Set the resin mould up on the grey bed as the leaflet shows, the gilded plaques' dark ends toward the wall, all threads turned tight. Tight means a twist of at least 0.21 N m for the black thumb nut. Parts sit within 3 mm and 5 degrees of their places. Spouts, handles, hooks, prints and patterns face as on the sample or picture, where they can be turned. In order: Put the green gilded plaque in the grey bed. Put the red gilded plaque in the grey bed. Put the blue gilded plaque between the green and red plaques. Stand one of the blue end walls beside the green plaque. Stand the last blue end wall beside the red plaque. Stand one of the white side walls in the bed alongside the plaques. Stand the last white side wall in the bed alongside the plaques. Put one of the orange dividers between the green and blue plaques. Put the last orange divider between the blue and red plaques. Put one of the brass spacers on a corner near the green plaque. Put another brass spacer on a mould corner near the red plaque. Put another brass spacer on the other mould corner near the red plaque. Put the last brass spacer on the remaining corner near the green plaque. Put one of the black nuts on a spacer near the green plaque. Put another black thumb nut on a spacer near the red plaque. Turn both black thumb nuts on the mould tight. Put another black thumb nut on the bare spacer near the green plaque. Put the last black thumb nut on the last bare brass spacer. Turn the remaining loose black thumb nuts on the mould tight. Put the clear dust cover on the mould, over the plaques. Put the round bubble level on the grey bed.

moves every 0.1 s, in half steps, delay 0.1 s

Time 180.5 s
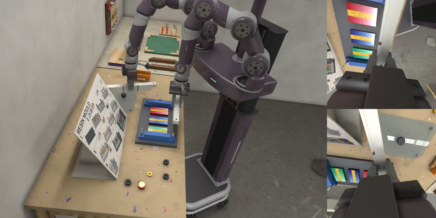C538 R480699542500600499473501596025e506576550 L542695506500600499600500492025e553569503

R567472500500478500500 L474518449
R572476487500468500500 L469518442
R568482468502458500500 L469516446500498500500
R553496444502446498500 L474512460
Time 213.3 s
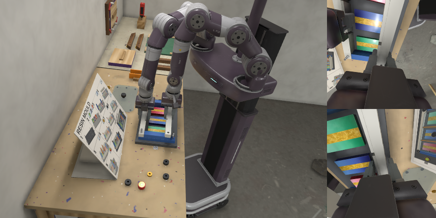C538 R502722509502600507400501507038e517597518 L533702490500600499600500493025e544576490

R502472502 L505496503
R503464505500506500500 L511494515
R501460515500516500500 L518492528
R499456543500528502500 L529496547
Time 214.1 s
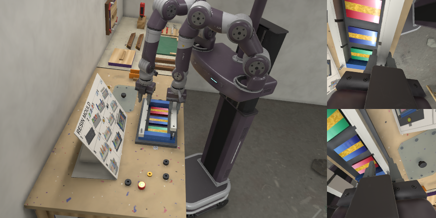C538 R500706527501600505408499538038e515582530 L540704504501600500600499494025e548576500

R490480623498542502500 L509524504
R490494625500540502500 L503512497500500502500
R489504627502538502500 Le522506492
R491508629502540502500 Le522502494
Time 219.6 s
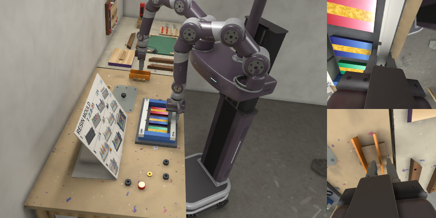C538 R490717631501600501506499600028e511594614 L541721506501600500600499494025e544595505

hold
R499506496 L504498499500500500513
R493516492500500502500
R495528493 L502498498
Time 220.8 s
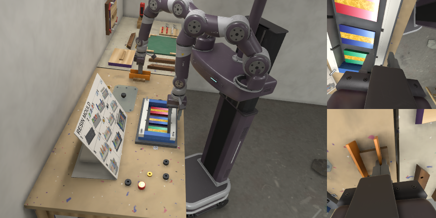C538 R489726630500600500506500600005e509602615 L541710499501600500600499497038e545585500

R502498498 L497466383500488500500
R502486498 L499476373500488500500
R503472497 L501486371498488500506
R504454491500498502500 L507500371498490500500
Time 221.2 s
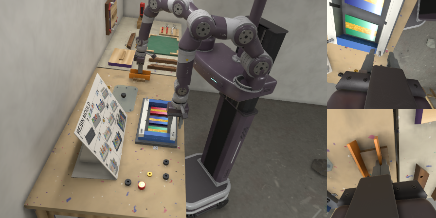C538 R489724630500600500506500600005e509601615 L540705474500600500600500506041e546578478

R509440479500496500500 L512514370500492502500
R515438448500496500500 L516528370500492500500
R520442414500494500500 L517538373500492500500
R525452393498494500500 L519542375500492502500
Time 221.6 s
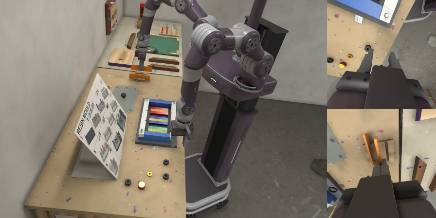C538 R491712622499600501503499600005e510589610 L544709448501600501599499512044e549582453

R527462383498494500500 L520542377500494502500
R530470378498494500500e491476457 L517536391498494500500e540544429
R533474376498494500500e486482458 L514530407e542540448
R532478378 L510520435500496502500
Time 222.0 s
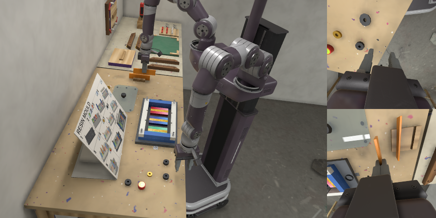C538 R497705596500600500498500600005e507578595 L548718424501600500599499517044e555591433

R531478376498496500500e509478391 L508512461
R535480377498494500500e509480393 L506506481
R534482378498494500500e514484386
R540486380498494500500e518488385
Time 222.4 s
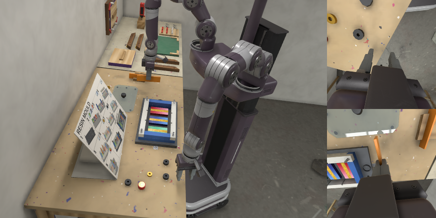C538 R504700570500600501495499600005e507573573 L549721416500600500598500518044e560596427

R542490380496494499500e527490385
R544494379496494499500e535496387
R548498379498494500500
R550502382498494500500
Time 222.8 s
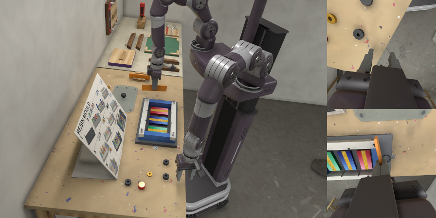C538 R513699544500600501490499600005e514571547 L549721416500600500598500518044e560596427

R551508384496494499500
R553512385496494499500
R553514387498494500500
R553518389498494500500 L502498502
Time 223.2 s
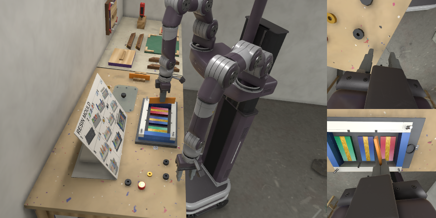C538 R525701518500600501486499599005e527572524 L549721416500600500598500518044e560596427

R553518389498494500500e566526432
R547516397500494500500e558524447
R539512414e550524459
R527508440498498502500e533518472
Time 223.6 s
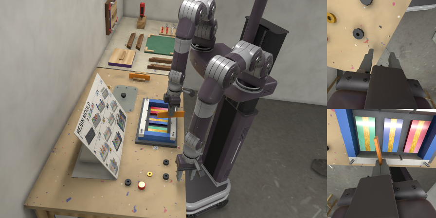C538 R535705496500600501482499598005e540578509 L550721416500600500598500518044e560596428

R518506465498498500500e518512483
R509502486e506506491
R503500497e501502496
Re500502500
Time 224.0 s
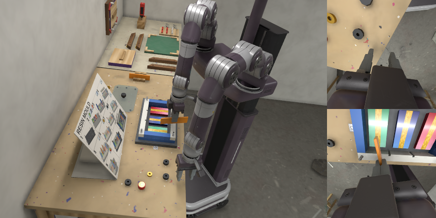C538 R539706489500600501481499598005e545580505 L550721416500600500598500518044e560596428

hold
hold
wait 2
R499498504 L499498504
R499498506 L499498506
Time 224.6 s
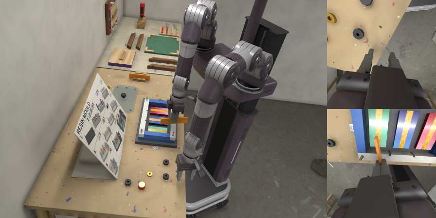C538 R539706489500600501481499598005e545580505 L550721416500600500598500518044e560596428

hold
hold
hold
B502501495
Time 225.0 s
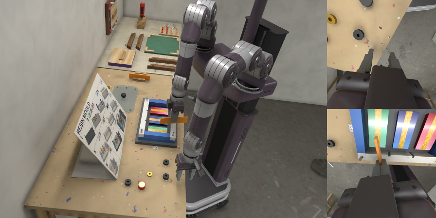C538 R538706489500600500481500598005e545580505 L549721417500600500598500518044e560596428

B507503482
B513507464
B519509449
L496500499 B522510442
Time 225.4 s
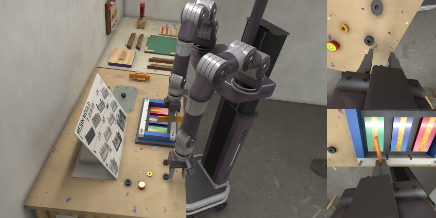C538 R533706491500600500489500599005e541580506 L539721418500600500599500511044e552596428

B521510443
B518509451
B513506465
B506503484
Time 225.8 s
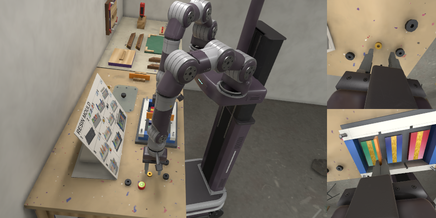C538 R520707496500600501505499600005e531580509 L514721422500600500600500495044e529596431

hold
hold
hold
hold
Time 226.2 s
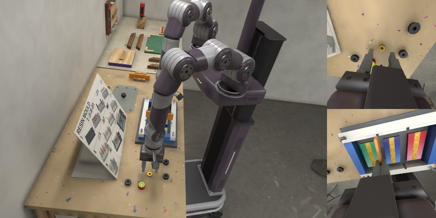C538 R520706496500600500506500600005e530580510 L513721423500600500600500493044e525596432

hold
hold
hold
hold
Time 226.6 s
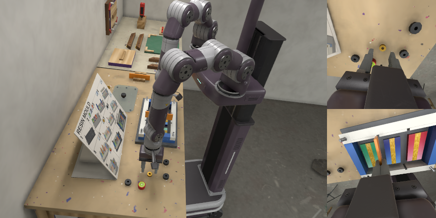C538 R520706496500600501506499600005e530580510 L512721423500600500600500493044e525596432

R503506503
R501516504
R501520506
R503518507498500500500
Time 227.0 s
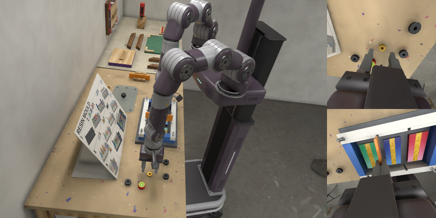C538 R520709497500600501506499600005e529582509 L512721423500600500600500493044e525596431

hold
R503502503
hold
hold
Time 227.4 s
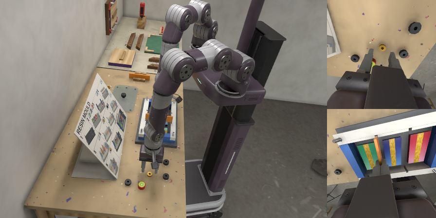C538 R520711497500600500506500600005e529584509 L512721423500600500600500493044e525596431

hold
R500500502500498500500
R502504500
R502504500
R502502502
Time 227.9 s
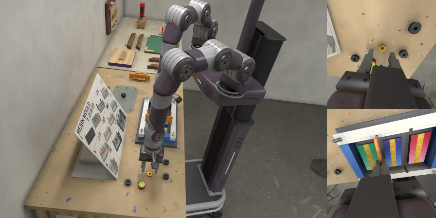C538 R520711497500600500505500600005e528585509 L512721423500600500600500493044e525596431

R502502502
R502504502
R502506502
R502508502
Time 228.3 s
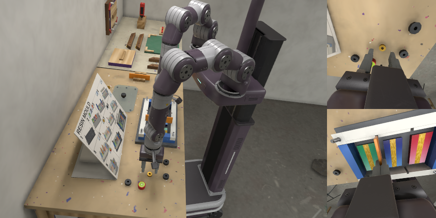C538 R520712497500600500505500600005e528586508 L512721423500600500600500493044e525596431

R502510502
R502510502
R502510502
R502510500
